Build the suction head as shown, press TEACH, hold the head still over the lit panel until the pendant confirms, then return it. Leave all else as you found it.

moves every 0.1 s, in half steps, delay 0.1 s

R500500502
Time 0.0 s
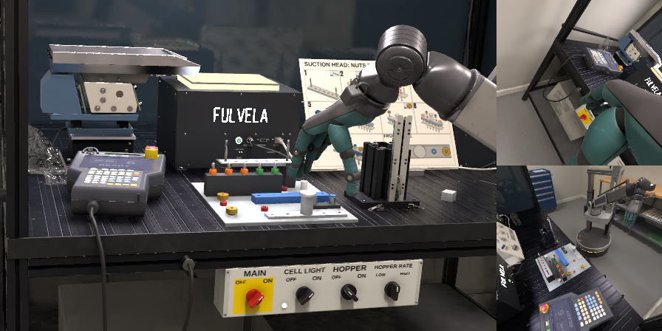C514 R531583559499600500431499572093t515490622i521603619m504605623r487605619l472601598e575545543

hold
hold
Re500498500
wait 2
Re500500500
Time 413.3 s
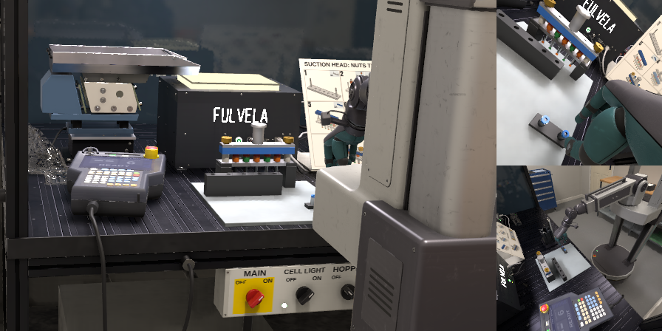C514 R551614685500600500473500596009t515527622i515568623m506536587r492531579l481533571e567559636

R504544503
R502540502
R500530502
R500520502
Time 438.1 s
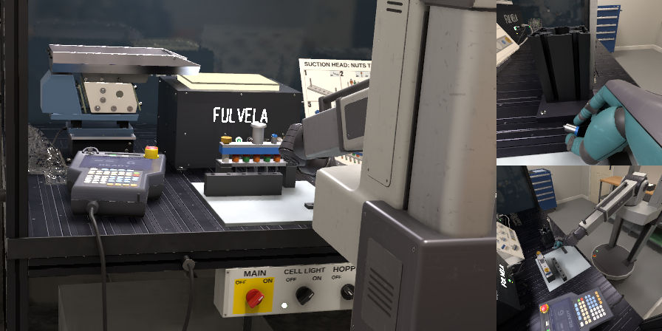C514 R561629701506577564600500491002t515532622i516563622m506536587r491531578l482533571e538584647

R502502502500500510500t500502500i500499500
R502500500500500508500t500505500i501495499
R502500500
Rt499504500i500496499
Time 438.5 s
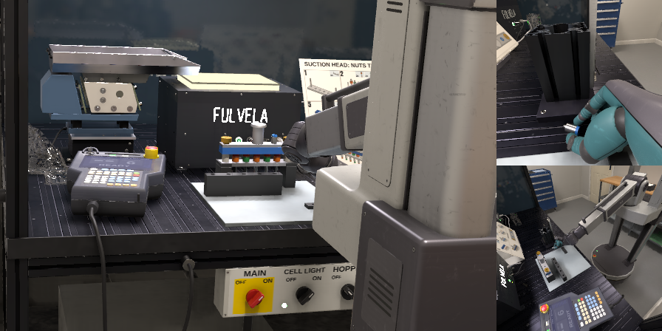C514 R561629701502577564599505491000t515534622i516562622m506536587r491531578l482533571e540583647

Rt501505498m500500499r500500499l501500500
Rt501512495i501490497m500499496r500499496l501499497
Rt502515493i502486496m500498496l502499496
Rm500498496r500499496
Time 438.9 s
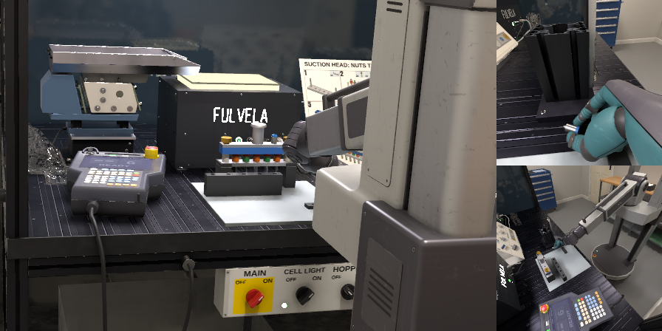C514 R561629701502577564599505491000t515536622i516560622m506536586r492531578l482532570e540583647

Ri502486496m500498496r500499496l502500496
Ri502485496m501498496r500499496l501499496
Rm501499496r500499496l501499496
Rt502514494i503485495m500499496r500499496l501499496
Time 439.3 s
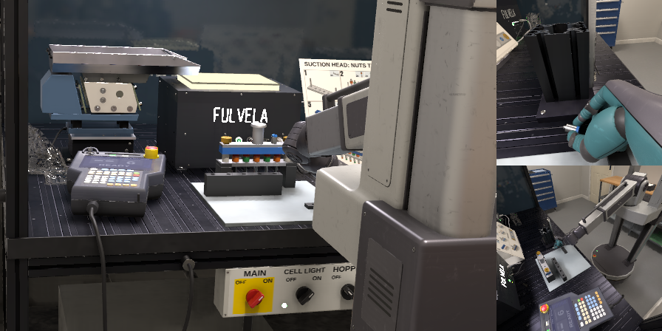C514 R561629701502577564599505491000t515537621i516559622m506533580r492530573l483531564e540583647

R500496502t502516494m500499496r500499496l501500496
R500490502m500499496r500499496
R498482500m500499496r500499496l500500498
R496476499i501485495m500500496r500500496l500500498
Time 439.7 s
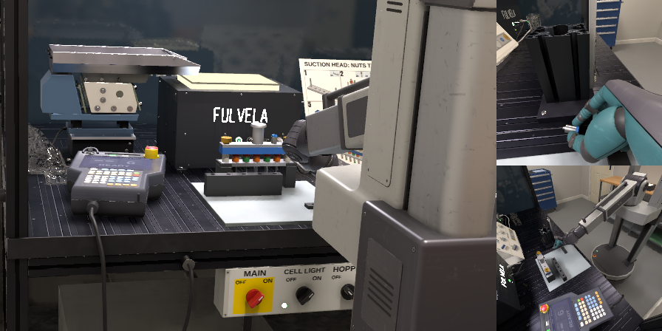C514 R561628701502577564599505491000t515537621i518559622m507532576r492528569l484531559e540582647

R486472497
R474472495
R465476491t504515493m500501498r500500497
R463478491
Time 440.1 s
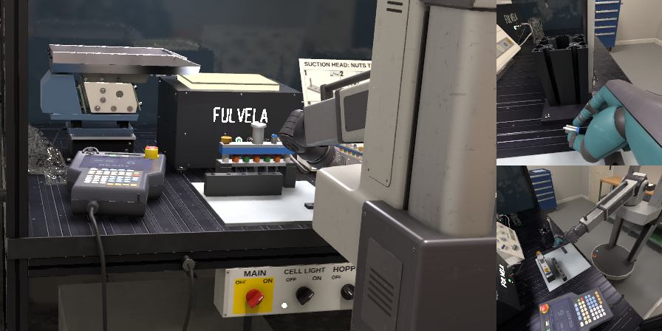C514 R558623700502577564599505491000t514537621i516559622m507532572r492528566l483531557e538577646

R471484494
R478490496
R490496498
hold
